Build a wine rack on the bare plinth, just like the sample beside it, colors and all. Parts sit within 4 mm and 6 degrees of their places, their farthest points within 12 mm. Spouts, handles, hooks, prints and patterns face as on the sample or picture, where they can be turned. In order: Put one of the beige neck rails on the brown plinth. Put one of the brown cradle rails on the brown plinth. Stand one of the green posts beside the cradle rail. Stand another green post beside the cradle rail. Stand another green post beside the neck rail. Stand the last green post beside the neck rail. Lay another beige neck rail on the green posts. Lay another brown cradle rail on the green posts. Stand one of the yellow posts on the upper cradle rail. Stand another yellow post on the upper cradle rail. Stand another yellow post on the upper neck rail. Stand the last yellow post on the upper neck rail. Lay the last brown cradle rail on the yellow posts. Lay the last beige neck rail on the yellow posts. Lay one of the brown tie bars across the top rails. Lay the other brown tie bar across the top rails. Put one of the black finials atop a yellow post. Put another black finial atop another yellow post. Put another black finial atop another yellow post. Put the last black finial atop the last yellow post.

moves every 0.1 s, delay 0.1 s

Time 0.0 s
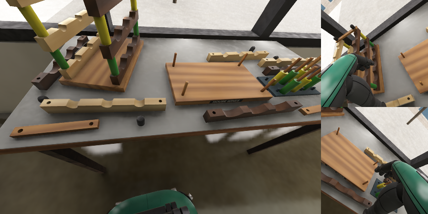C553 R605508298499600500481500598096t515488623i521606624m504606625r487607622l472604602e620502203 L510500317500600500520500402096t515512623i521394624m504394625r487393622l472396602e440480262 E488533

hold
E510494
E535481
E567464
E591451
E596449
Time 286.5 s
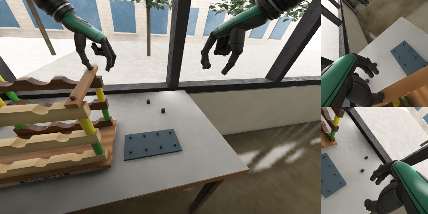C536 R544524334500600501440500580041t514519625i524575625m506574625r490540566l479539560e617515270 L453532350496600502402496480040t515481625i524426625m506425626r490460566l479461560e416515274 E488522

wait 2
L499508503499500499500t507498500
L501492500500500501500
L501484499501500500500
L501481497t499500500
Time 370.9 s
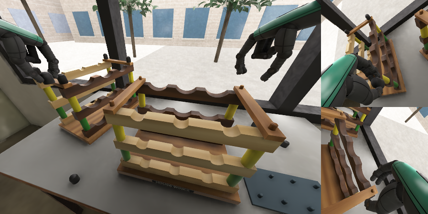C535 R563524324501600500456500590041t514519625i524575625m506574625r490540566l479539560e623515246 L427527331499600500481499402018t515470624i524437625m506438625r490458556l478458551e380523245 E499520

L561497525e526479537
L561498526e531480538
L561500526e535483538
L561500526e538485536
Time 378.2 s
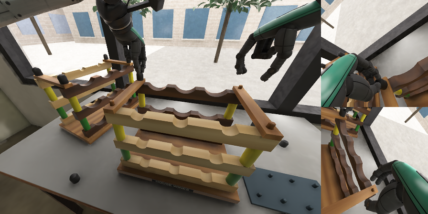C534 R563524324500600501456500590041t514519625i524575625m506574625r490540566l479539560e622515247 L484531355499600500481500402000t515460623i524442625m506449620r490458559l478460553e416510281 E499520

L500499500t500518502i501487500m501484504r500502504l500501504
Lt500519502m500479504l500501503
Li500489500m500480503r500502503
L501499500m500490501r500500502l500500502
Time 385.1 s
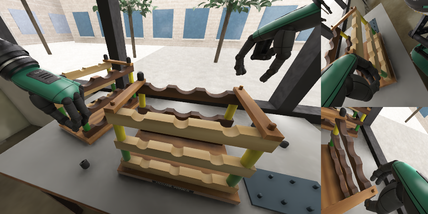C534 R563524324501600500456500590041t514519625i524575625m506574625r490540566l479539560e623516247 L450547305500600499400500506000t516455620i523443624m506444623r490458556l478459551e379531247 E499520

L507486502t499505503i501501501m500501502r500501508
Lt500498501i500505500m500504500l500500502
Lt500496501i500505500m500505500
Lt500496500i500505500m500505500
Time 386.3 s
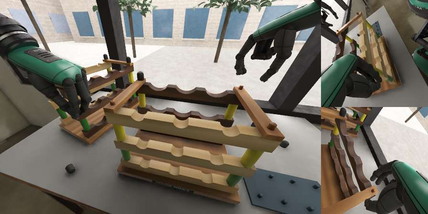C534 R563524324501600500455500590041t514519625i524575625m506574625r490540566l479539560e623516247 L453541306500600499400500506000t515457624i524448625m506449625r490460561l479460556e382528252 E499520

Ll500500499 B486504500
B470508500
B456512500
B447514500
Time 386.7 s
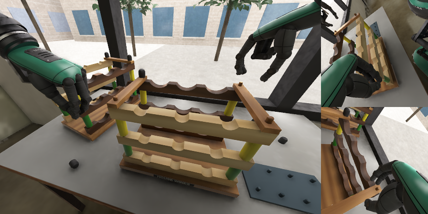C535 R563525324500600499456501590041t514519625i524575625m506574625r490540566l479539560e623515247 L453541306500600498400500506000t515457624i524448625m506449625r490459560l479460554e382527253 E499520

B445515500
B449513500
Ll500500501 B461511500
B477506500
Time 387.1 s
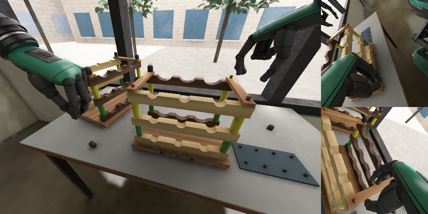C534 R563524324501600501455500590041t514519625i524575625m506574625r490540566l479539560e623516250 L453541306500600500400500506000t515457624i524448625m506449625r490459560l479460554e383528255 E499520

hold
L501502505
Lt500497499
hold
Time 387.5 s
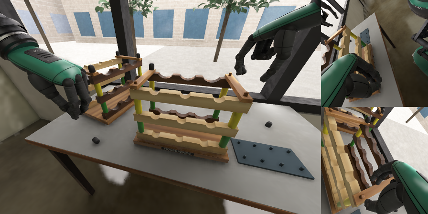C535 R563525324501600500456500590041t514519625i524575625m506574625r490540566l479539560e622516246 L453541306500600499400500506000t515457624i524448625m506449625r490459560l478460555e382528251 E499520

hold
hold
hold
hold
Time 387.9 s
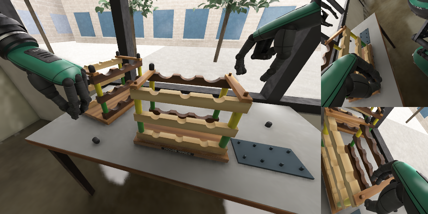C534 R563524324501600500455500590041t514519625i524575625m506574625r490540566l479539560e623516247 L453541306500600499400500506000t515457624i524448625m506449625r490459560l478460555e382528252 E499520

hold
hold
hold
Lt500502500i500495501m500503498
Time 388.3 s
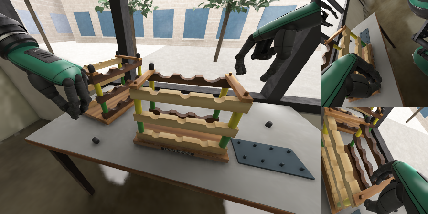C534 R563524324501600500455500590041t514519625i524575625m506574625r490540566l479539560e623516247 L453541306500600499400500506000t515457624i524448625m506449625r490459560l478460555e382528252 E499520

Lt500518503i501480504m499510486r500500501
Lt499529504i497462503m498513467r500500502l501500501
Lt500541500i494460499m500505457r500502503l500500502
Lt501536497i494470496m501496467r500502503
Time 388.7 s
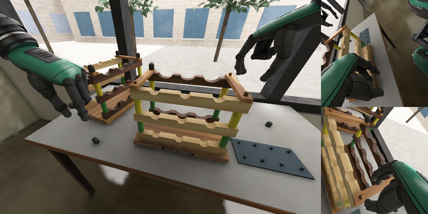C534 R563524324501600500455500590041t514519625i524575625m506574625r490540566l479539560e623516247 L453541306500600499400500506034t515486628i522412629m505462591r490460562l479460556e382528252 E499520

Lt500526495i494482495r500501503l500500502
hold
Ll500500502
Lr500499501
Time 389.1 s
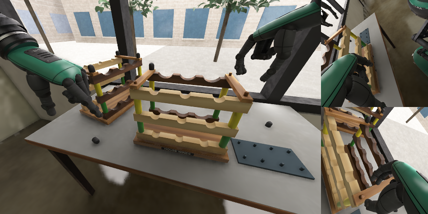C534 R563524324501600500455500590041t514519625i524575625m506574625r490540566l479539560e623516247 L453541306500600499400500506071t515511623i516395624m506456575r490461565l478460558e382528252 E499520

Lr500499501l500501501
Ll501501501
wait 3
L500501500t500497501i499503501
L498505502502498500500t500489502i499512502
L495511506504495500500t501484501i500516501
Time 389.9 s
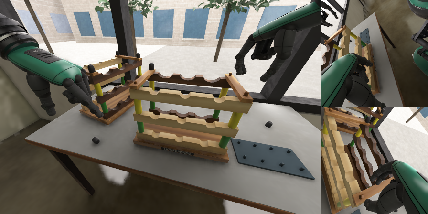C534 R563524324501600500455500590041t514519625i524575625m506574625r490540566l479539560e623516247 L453541306500600499400500506070t515511623i515396624m506456575r490460566l479461560e382528252 E499520

L490521512508490500500i500513500
L485531518511486501500t500490500i500510500
L482540522516480502500t500489500i500512500
L481545524519476503500t500486500i500513500
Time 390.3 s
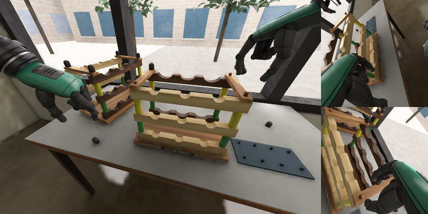C534 R563524324501600500455500590041t514519625i524575625m506574625r490540566l479539560e623516247 L449551312498599511401499490044t515494625i515414625m506456575r490460566l479461560e379531246 E499520

L482545524520475505500t500489500i500505500
L483544524520475507500t500498500i500504500
L484544525519475509500t500498500
L484545526518475510500t500501500i500502500
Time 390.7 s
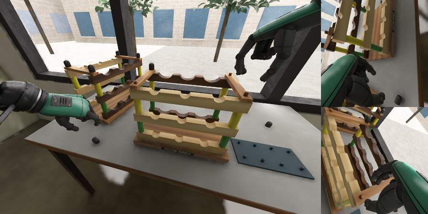C534 R563524324501600500455500590041t514519625i524575625m506574625r490540566l479539560e623516247 L440570323482592534410499456028t515483625i515424625m506456575r490460566l479461560e375536234 E499520

L483548528516477511500t500494499i500507499m500500498r500500499l500500499
L482550529514480511500t500499500i500501500m500500499r499500500
L484547526512481511500t500494499i500506499m500500499r500500499e506511526
L488540520511483510500t500501500i500498500m500500501r500500501l500500501e508510528
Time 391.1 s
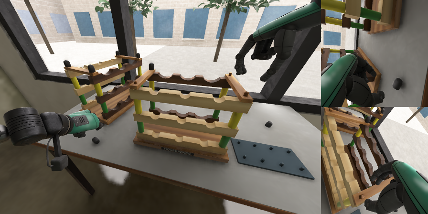C534 R563524324501600500456500590041t514519625i524575625m506574625r490540566l479539560e623516247 L431591336454578542430498428023t515480624i515428625m506457573r490460566l479461559e376541239 E499520

L494526513508487508500e507509523
L497516506505492505500
L499506502
hold
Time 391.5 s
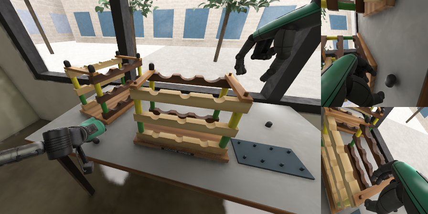C534 R563524324501600500455500590041t514519625i524575625m506574625r490540566l479539560e623516247 L429599339443571542440499420024t515480624i515426625m506457574r490460566l479461560e378543245 E499520

hold
hold
L501504500t500499500
L501508500t500494500i500505500m500500499r500500499l500500499
L500515500500500501500t500498500i500501500m501500500
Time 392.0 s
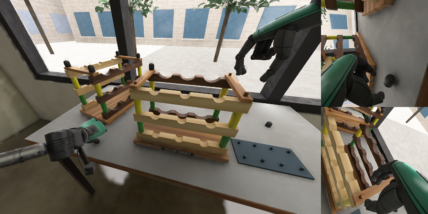C534 R563524324501600500455500590041t514519625i524575625m506574625r490540566l479539560e623516247 L429600339443571542440499420024t515480624i515426625m506457574r490460566l479461560e379544246 E499520

L500519500t500497500i500503500m501500500
L500519500t500502500i500499500m500500501
L500513500t500501500
L500506500
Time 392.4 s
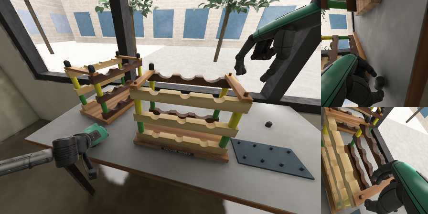C534 R563524324501600500455500590041t514519625i524575625m506574625r490540566l479539560e623516247 L429607339442570542440499420020t515478624i515428625m507457574r490460566l478461559e379546247 E499520

hold
L500500500
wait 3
Lt500496500i500504500
hold
Lt500496500
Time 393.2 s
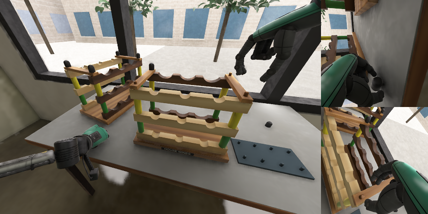C534 R563524324501600500455500590041t514519625i524575625m506574625r490540566l479539560e623516247 L429608339443570542440499420020t515477624i516428625m506457574r490460566l478461559e380547248 E499520

Lt500496500i500504500
hold
Lt500497500i500504500
Lt500497500i500504500
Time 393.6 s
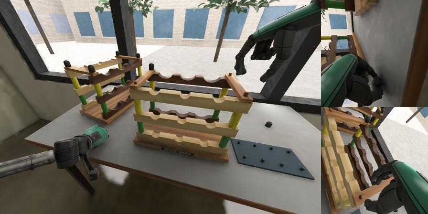C534 R563524324501600500455500590041t514519625i524575625m506574625r490540566l479539560e623516247 L429608339443570542440499420012t515472624i516433625m506457574r490460566l478461559e380547248 E499520

Lt499500500i499500500
Lt500495499i500505499m500500499
Lt501489497i501510497m500500497r500500497l501500497
Lt501486496i502513496
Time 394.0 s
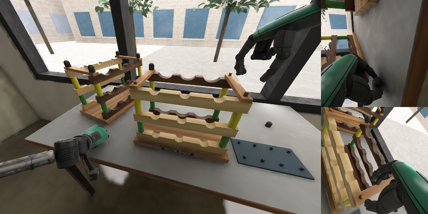C534 R563524324501600500455500590041t514519625i524575625m506574625r490540566l479539560e623516247 L429608339443570542440499420011t515471624i515434625m506457574r490460566l478461559e380547248 E499520

Lm500500497r500500497
Lt501486496i502513496m500500497r500500497l501499498
Lm500500497l501499498
Lm500500497r500500497l500500498
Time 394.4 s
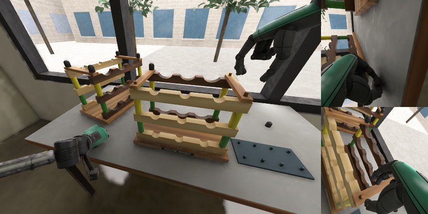C534 R563524324501600500455500590041t514519625i524575625m506574625r490540566l479539560e623516247 L429608339443570542440499420009t515470624i515436625m506457570r490460562l479461556e380547248 E499520

Lm500500497r500500497l500500498
L499496500
L498490501m500500497r500499498l500499498
L497488502497499495500
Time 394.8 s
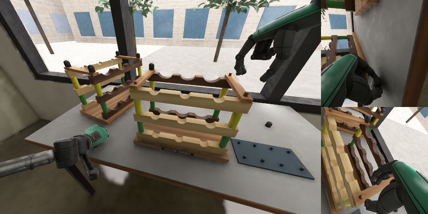C534 R563524324501600500455500590041t514519625i524575625m506574625r490540566l479539560e623516247 L429607339442570542440499420009t515470624i515436625m507456566r490460558l479460553e380547248 E499520

L497490502492497488500
L496493503486495481500m500499498r499499499l500499499
L495495504483495476500
L495495504482494472500
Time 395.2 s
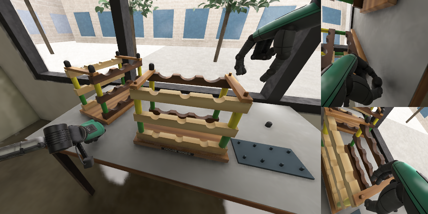C534 R563524324501600500455500590041t514519625i524575625m506574625r490540566l479539560e623516247 L428604340455585529444498417010t515470624i515436625m507456564r490459557l478459552e379544246 E499520

L494495504483494471500m500499499r500498499
L494496503483494471500
L494497504483494470500
L494498504483493470500
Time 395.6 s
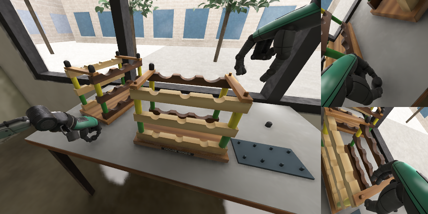C534 R563524324501600500455500590041t514519625i524575625m506574625r490540566l479539560e623516247 L427604341491600504450499413010t515470624i515436625m507455562r490457556l478458551e378542245 E499520

L493499504484493470500
L493500503485494469500e503504507
L494500503486494469500
L494500503488494470500
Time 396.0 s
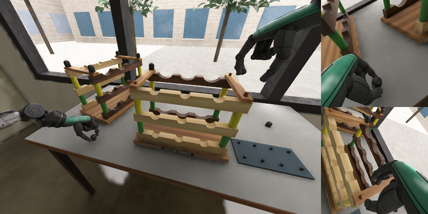C534 R563524324501600500455500590041t514519625i524575625m506574625r490540566l479539560e623516247 L426603341533593483458498409010t515470624i515436625m507455562r490457556l478458551e379544247 E499520

L496502502489494473500
L496503501492495479500
L498504501495497487500
L498504500498499494500
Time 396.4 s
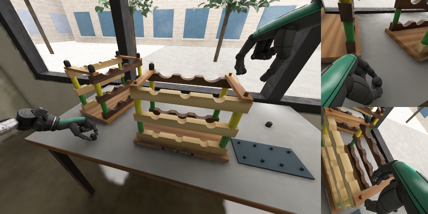C534 R563524324501600500455500590041t514519625i524575625m506574625r490540566l479539560e623516247 L425603342563573475464498407010t515470624i515436625m507455562r490457556l478458551e381548251 E499520

hold
hold
hold
L501504500
L501508500
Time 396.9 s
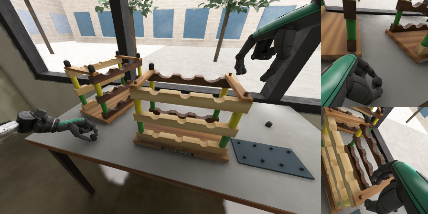C534 R563524324501600500455500590041t514519625i524575625m506574625r490540566l479539560e623516247 L425604342565571474464499407010t515470624i515436625m507455562r490457556l478458551e382550251 E499520

L500510500
L499508500
L500505500
hold
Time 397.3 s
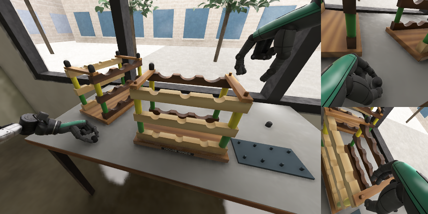C534 R563524324501600500455500590041t514519625i524575625m506574625r490540566l479539560e623516247 L425608342565571474464498407010t515470624i515436625m507455562r490457556l478458551e382551252 E499520

hold
hold
Lt501493498i501507498
Lt499500500i500500501
Lt500501500i500499500
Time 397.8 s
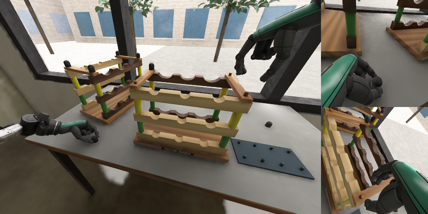C534 R563524324501600500455500590041t514519625i524575625m506574625r490540566l479539560e623516247 L425608342565571474464499407010t516470624i515435625m507455562r490457556l478458551e382551252 E499520

Lt500502500i500499500
Lt500502500i500498499
Lt500503500i500497500
Lt500509500i500491500m500501504r500502503l500501501
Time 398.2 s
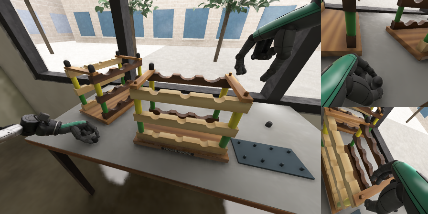C534 R563524324501600500455500590041t514519625i524575625m506574625r490540566l479539560e623516247 L425608342565571474464498407014t515473624i515433625m507455562r490457556l478458551e382551252 E499520

Lt500510500i500491500m500502507r500503504l501502505
Lt500508500m500502507r500502506l500501504
Lm500500506l500501503
Lm500500505l500500502
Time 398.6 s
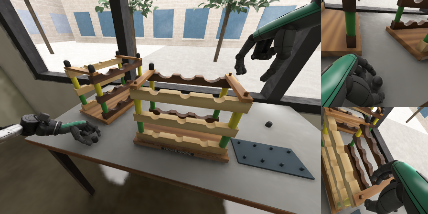C534 R563524324501600500455500590041t514519625i524575625m506574625r490540566l479539560e623516247 L425608342565571474464498407027t515482624i515424625m507457569r490460560l478460555e382551252 E499520

Lr500500502
Lr500500502l501500502
Lr500500502
Lr500500502l500500502
Lr500500502
L498498500
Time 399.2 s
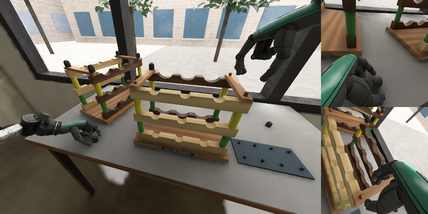C534 R563524324501600500455500590041t514519625i524575625m506574625r490540566l479539560e623516247 L425608342565571474464498407029t515483624i515423625m507457574r490460565l478460559e382551252 E499520

L496495501l501501501
L491489504
L485482506
L481475507
